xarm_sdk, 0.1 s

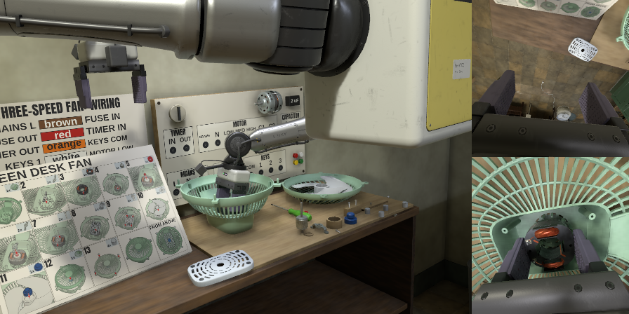R 553 -47 74, 2 23 -97, 100 -7 0, 62. L 415 306 402, 0 0 -100, 0 -100 0, 94. Base. Camera -314 591 431, 77 -60 -20, -62 -78 -6
right.set_servo_cartesian([552.6, -46.7, 73.7, 179.8, -13.5, 86.0])
right.set_gripper_position(559)
left.set_servo_cartesian([415.5, 306.1, 402.4, -180.0, 0.0, 0.1])
left.set_gripper_position(850)
base.move(0.0, 0.0, 0.0)

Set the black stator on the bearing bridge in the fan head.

right.set_servo_cartesian([552.5, -46.8, 69.7, 179.7, -13.5, 86.0])
right.set_gripper_position(487)
left.set_servo_cartesian([415.6, 305.9, 402.4, -180.0, 0.0, 0.1])
